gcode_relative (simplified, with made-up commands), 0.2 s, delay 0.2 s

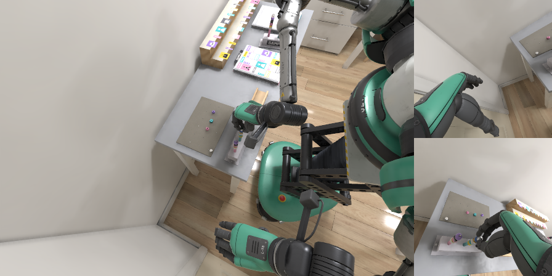R 402 33 962, 0 1 -100, 82 -57 0, 3, tips 14 37 124, 24 56 125, 6 54 125, -10 42 56, -22 42 51. L 355 347 1017, 0 0 -100, -100 0 0, 96, tips 15 12 123, 21 -106 124, 4 -106 125, -13 -107 122, -28 -104 102. Base. Camera 405 320 1537, 17 -36 -92, -97 -22 -10

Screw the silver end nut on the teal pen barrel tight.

T1 G91 G1 X0.0 Y0.0 Z0.0 A-0.1 B0.0 C8.9 S4.1
T1 M100 (thumb) -1.0 -6.0 1.5
T1 M100 (index) 1.6 4.9 1.6
T1 M100 (middle) 0.0 2.7 1.0
